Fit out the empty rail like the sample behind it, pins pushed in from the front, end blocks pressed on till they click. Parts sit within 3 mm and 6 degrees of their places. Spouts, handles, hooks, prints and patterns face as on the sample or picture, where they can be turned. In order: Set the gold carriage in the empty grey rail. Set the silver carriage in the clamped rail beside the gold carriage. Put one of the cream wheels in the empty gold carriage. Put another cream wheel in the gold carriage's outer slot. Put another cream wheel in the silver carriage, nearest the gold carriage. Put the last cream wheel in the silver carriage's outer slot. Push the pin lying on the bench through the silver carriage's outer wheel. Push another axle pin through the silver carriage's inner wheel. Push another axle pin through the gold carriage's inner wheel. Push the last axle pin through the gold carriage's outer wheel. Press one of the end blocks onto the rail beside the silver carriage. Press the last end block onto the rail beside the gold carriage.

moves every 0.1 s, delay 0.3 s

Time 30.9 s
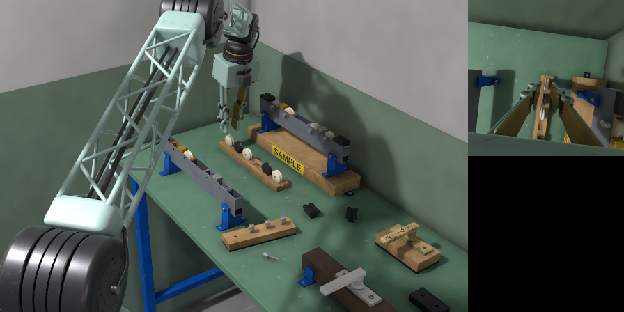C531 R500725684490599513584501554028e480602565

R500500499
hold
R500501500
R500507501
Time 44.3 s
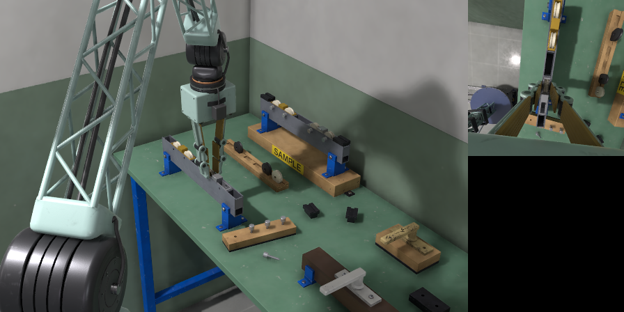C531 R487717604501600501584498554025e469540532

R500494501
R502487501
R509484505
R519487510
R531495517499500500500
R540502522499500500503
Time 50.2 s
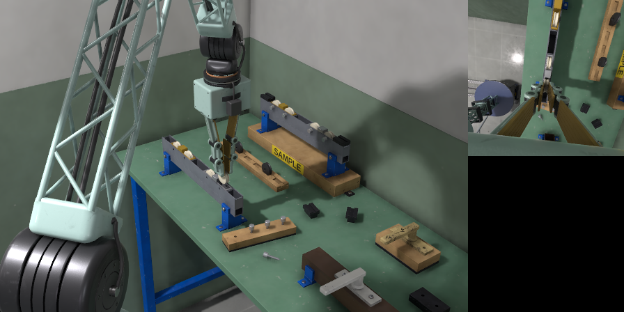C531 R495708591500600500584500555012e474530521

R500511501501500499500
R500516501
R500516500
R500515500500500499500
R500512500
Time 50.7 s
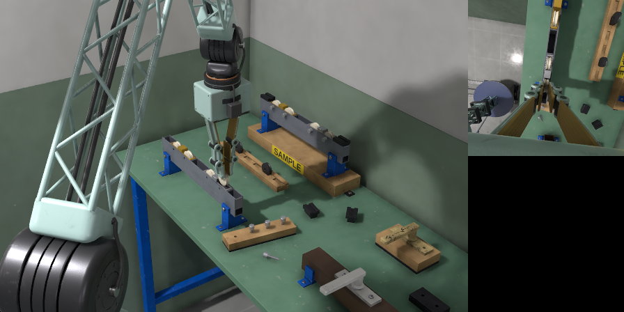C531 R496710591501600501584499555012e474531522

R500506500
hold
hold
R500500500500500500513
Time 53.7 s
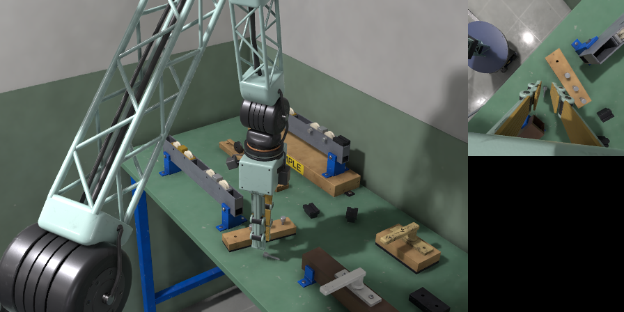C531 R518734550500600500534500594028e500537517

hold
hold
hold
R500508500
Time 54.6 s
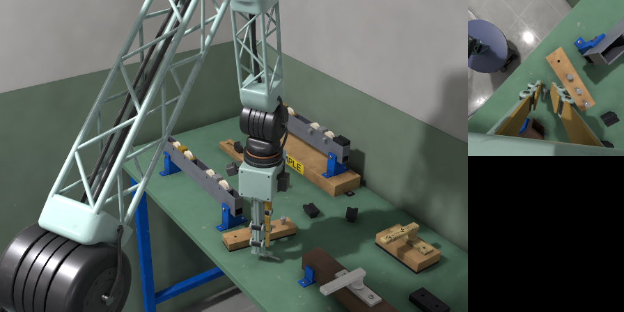C531 R519740550500600500534500594028e502542521

hold
hold
R500500500500500500472
hold
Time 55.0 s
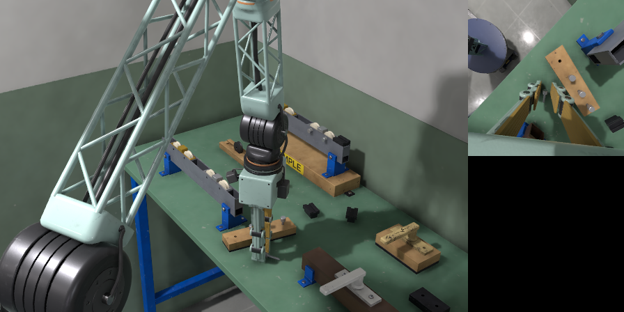C531 R519743550500600500534500594028e503545523

hold
hold
hold
hold
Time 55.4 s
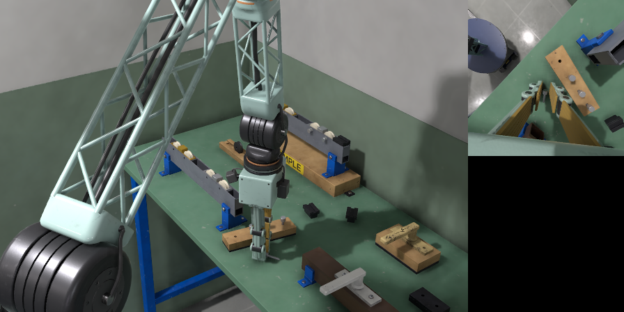C531 R519743550500600500534500594015e503545523

R500499500
R498492501500499500500
R495485502501497499500
R486477506501491498500
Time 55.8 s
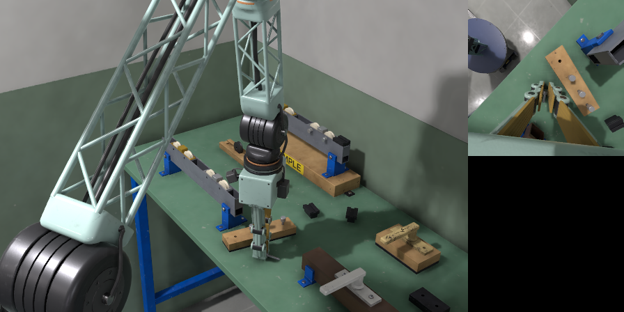C531 R519743550500600500534500594012e503545523

R478474510501486498500
R473473513500483497500
R472476514500482497500
R470480514499481498500
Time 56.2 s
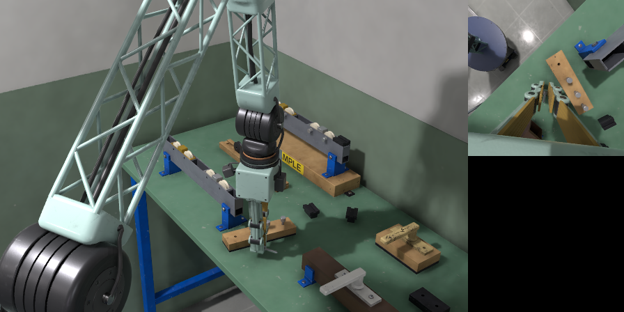C531 R516737551501600502528498596012e499540521

R470482515499482498500
R470486517500482498500
R470490518500482498500
R471495521500482499500
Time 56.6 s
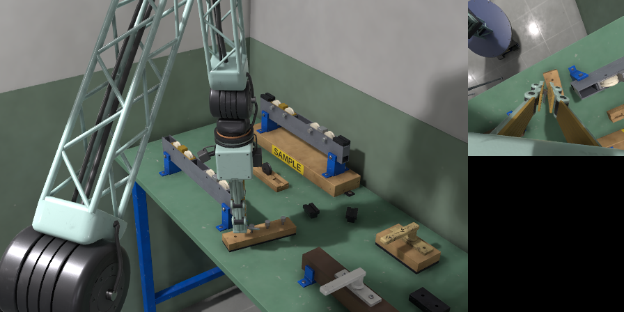C531 R504727557506600502501497600012e484531518

R472498523500482499500
R473500525500482498500
R474501526500482497500
R478499525501485497500
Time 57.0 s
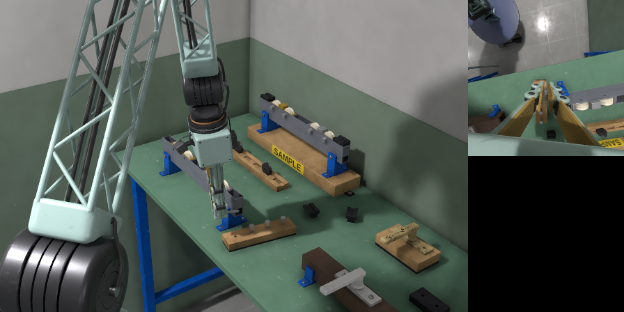C531 R491722565509600504474499597012e471528519

R484497524502488498500
R493497516502493500500
R502499509
R506499504
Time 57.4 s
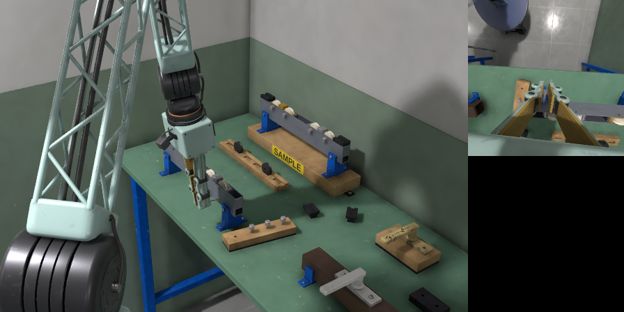C531 R480722576513599505451502587012e461530524

R505500503
hold
hold
hold
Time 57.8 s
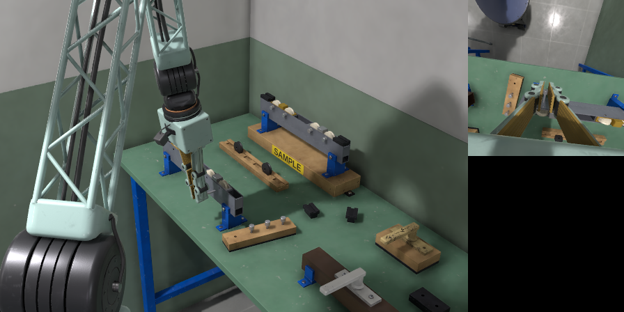C531 R479721581512599507445500584012e460531525

R503499502
R507499505
R510500506
R511500507
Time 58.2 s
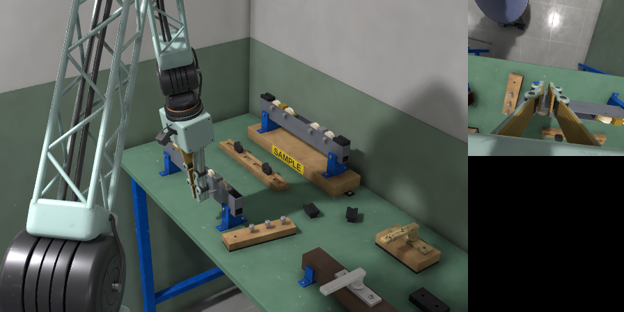C531 R480721581512599508445500584012e461531525

R512500507501499499500
R512500508
R513500510
R512500509
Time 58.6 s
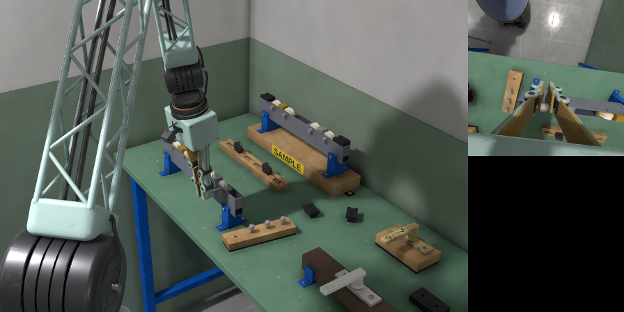C531 R483721583512599508445500584012e463532525

R511500508
R510500507
hold
R505500504
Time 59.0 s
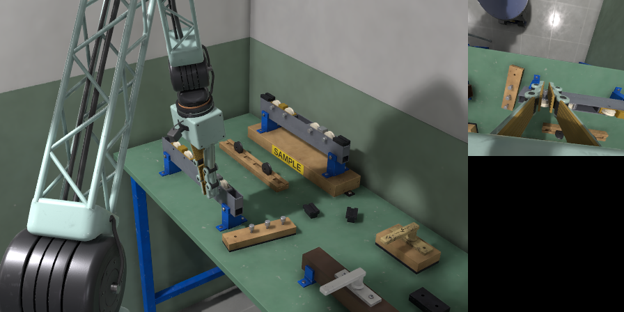C531 R486721585512599507445500583012e465533526

hold
hold
R502500502
R500500500501500499514
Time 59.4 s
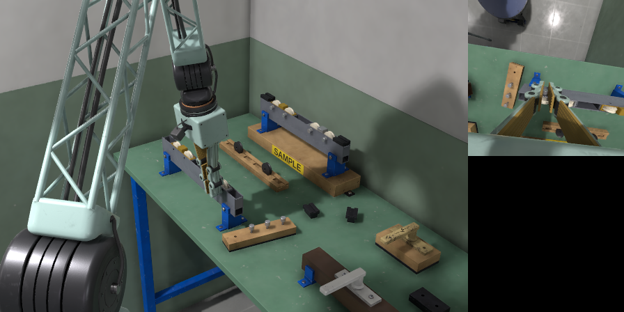C531 R488721586512599508445500583012e466533526

hold
R500500500500500500500
hold
hold
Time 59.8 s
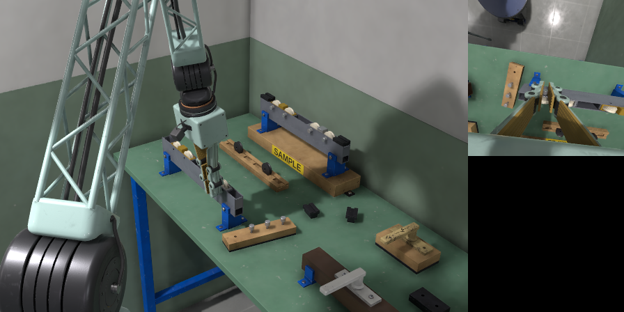C531 R488721586513599508445500583012e466533526

hold
hold
hold
R500493500500500500503
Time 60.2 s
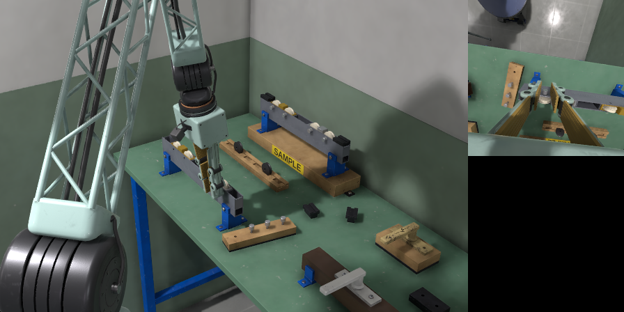C531 R488721586512599508445500583026e466533526

R500485499
R503476497500500501500
R506473495499501502500
R512477490498500502500
R517485486498500503500
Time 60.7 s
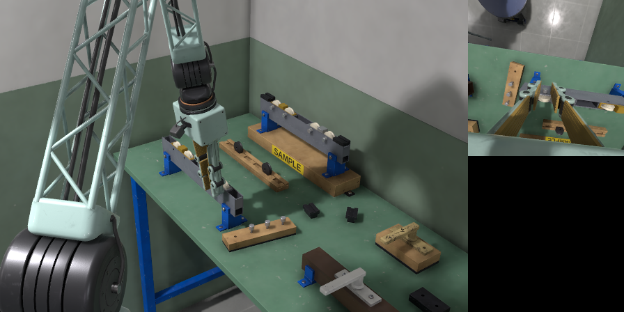C531 R488718586513599508445500583029e465531524

R524495480498500503500
R529503476497501503500
R532511474497501504500
R533516474497500504500
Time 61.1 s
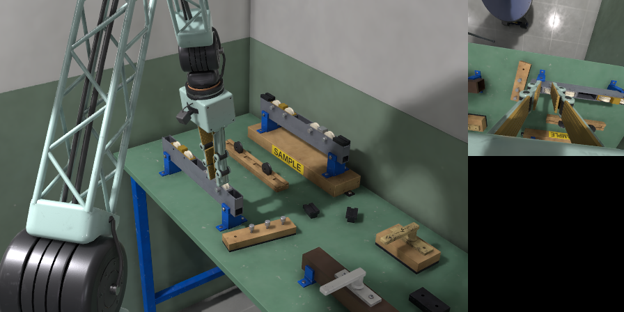C531 R493708582510599507445500583029e468524516

R529521477497500503500
R522524483497500502500
R514526489498500501500
R509525493498500501500
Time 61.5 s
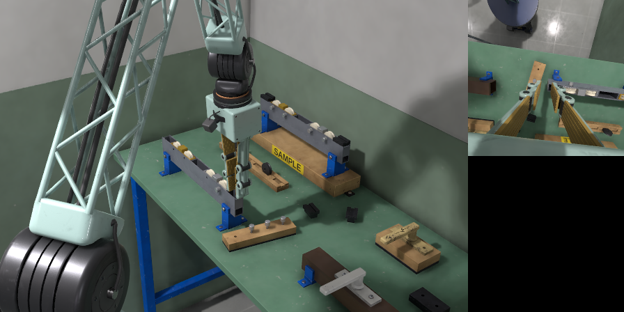C531 R506712571504600503445499584029e481526513

R503518497
R501511499
R500505499
R500504500
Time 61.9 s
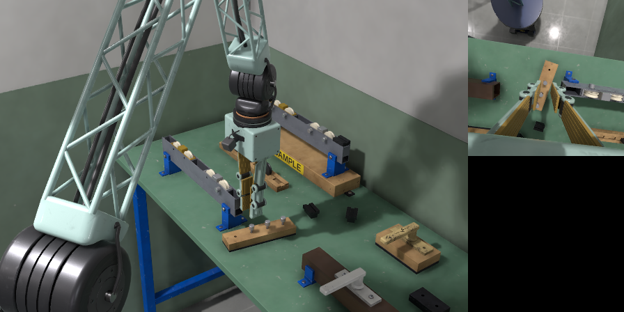C531 R513723566500600500445500584029e490533518

R500503501
hold
R500500500
hold
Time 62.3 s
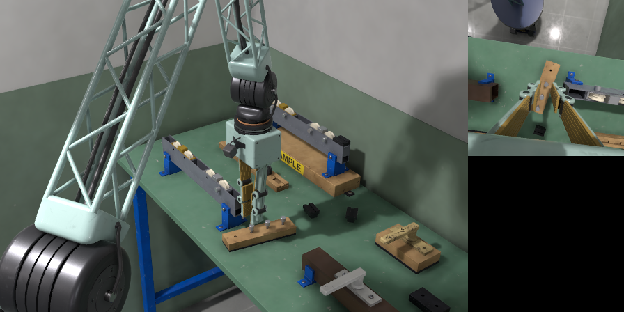C531 R513726566500600500445500584029e491535520

R500501500
R500508500
R500515501
R500518501
R500514500
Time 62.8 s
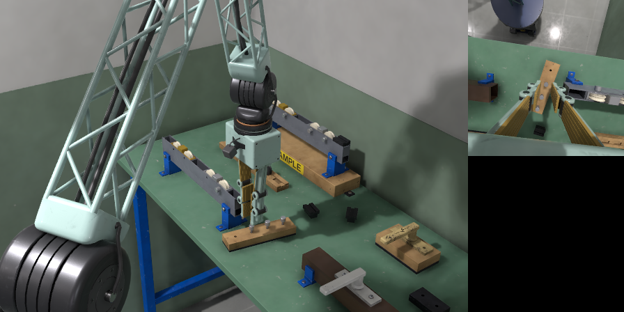C531 R513727566500600500445500584029e491535520

R500507500
hold
hold
R500500500501500500471
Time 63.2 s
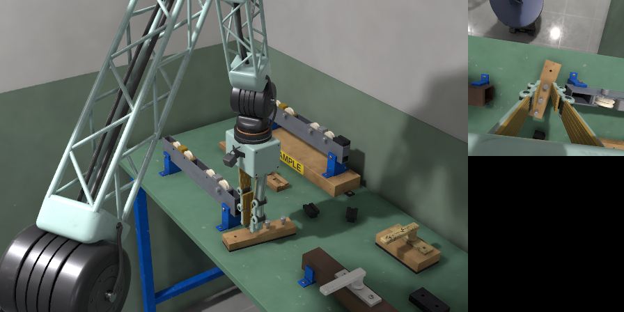C531 R513733566500600500445501584029e493540524

hold
hold
hold
hold
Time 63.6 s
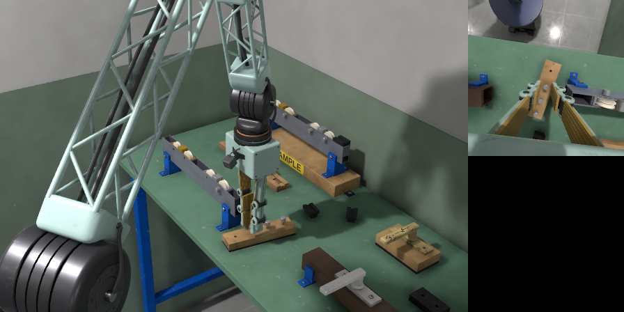C531 R513734566500600500445500584029e493540524

hold
hold
hold
R500499500
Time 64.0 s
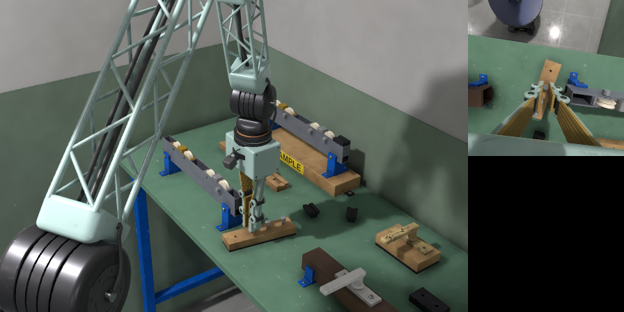C531 R513734566500600501445500584013e493540524

R500493500
R500486499
R499479499501501500500
R497475499503502500500
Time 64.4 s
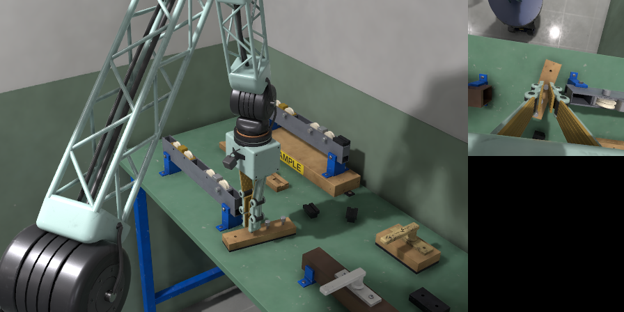C531 R513734566500600501445500584012e493540524

R489472499508502498500
R481472500514503495500
R472476501517502493500
R466483504517501492500
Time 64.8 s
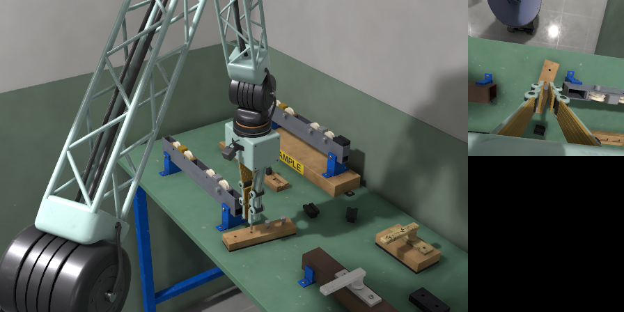C531 R513725566501600503447498585012e491534518

R464492507515499490500
R463496511513499489500
R468500513511498487500
R473503514509497485500
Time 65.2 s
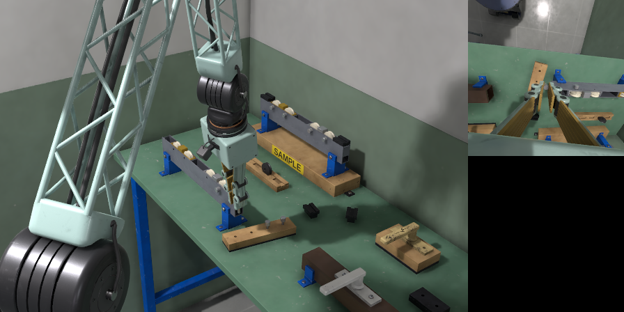C531 R502716566511596526448484584012e479522510

R477504514508497484500
R480505514507498482500
R483505514506498481500
R485505514505499481500
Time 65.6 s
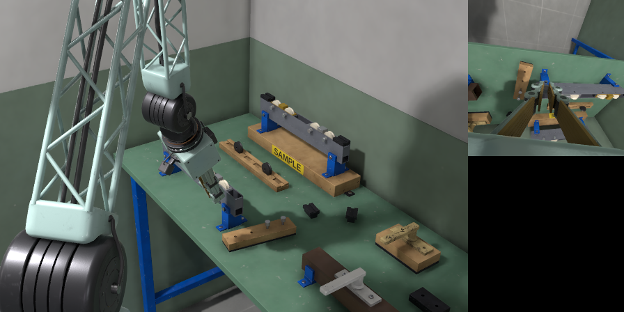C531 R488715571527587542442480579012e462525518

R486505513505500481500
R487506513506501481500
R488507513507501480500
R488507513508501480500
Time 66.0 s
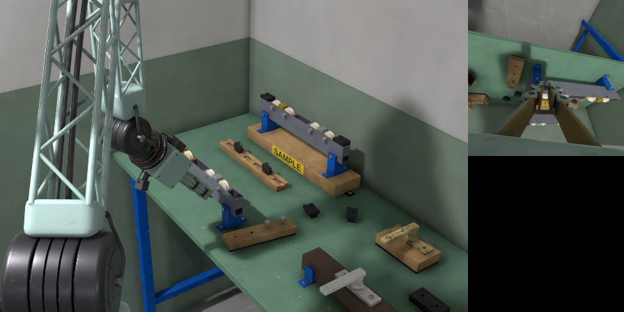C531 R481717577546573550436489576012e442537532

R489507512508502481500
R490507512509503482500
R491508511510503482500
R491508510511503483500
